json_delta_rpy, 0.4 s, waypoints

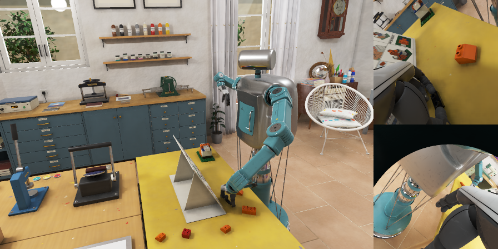R 102 -399 290, 1 0 -100, 0 100 0, 96, tips 15 -12 123, 21 106 124, 4 106 125. L 444 421 -4, 0 0 -100, -18 98 0, 17, tips 17 -23 106, 17 -67 107, 6 -43 74. Base. Camera 853 1319 756, -22 -92 -33, -97 25 -5

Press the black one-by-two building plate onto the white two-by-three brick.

{"right": {"position": {"x": 0.1, "y": 0.1, "z": 0.4}, "thumb": {"thumb_x": -0.1, "thumb_y": 0.1, "thumb_z": 0.0}, "index": {"index_x": 0.1, "index_y": -0.1, "index_z": 0.0}}, "left": {"position": {"x": -0.3, "y": 0.1, "z": 13.6}, "rotation": {"roll": 0.1, "pitch": 0.0, "yaw": 0.0}, "grip": 0.01, "thumb": {"thumb_x": 0.0, "thumb_y": -6.7, "thumb_z": -1.3}, "index": {"index_x": 0.9, "index_y": 6.8, "index_z": -1.5}, "middle": {"middle_x": 0.0, "middle_y": -0.1, "middle_z": -5.1}}, "base": {"forward": 0.1, "left": 0.1, "turn_left": 0.0}}
